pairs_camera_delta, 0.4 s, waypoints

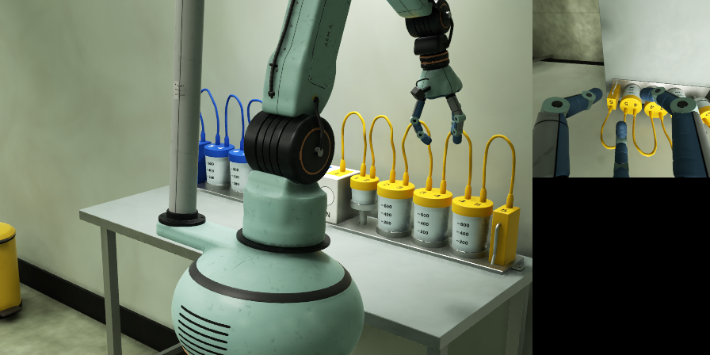R 386 -92 1599, 21 94 27, -34 -18 92, 62, tips 0 -39 147, 34 19 147, -34 20 146. Base. Camera 676, 0 -96 -27

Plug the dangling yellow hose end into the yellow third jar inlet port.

position x=-19 y=+10 z=-20 rotation rx=-0.2 ry=+0.1 rz=+0.3 grip=+1 thumb thumb_x=+0 thumb_y=-1 thumb_z=+0 index index_x=+0 index_y=+0 index_z=+0 middle middle_x=-1 middle_y=+0 middle_z=+0 | base forward=+0 left=+0 turn_left=+0.0
